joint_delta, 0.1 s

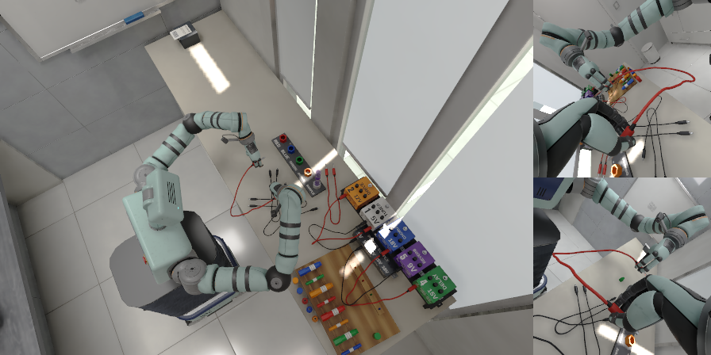R joints 94 59 -39 89 148 -109 3, 528 -120 254, 0 0 -100, 0 100 0, 9, tips 13 29 104, 18 50 105, 4 51 104. L joints 99 49 -42 89 138 -103 13, 529 54 253, -1 0 -100, -9 100 0, 8, tips 12 -28 104, 17 -48 105, 4 -49 105. Torso joints 141. Base. Camera 325 -589 1509, 15 40 -90, 86 -51 -8

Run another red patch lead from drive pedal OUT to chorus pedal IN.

R501498499496503498500491t503516494i499488495m500496498 L501500500499500499500492t502483494i499510497m500506497 B518462499
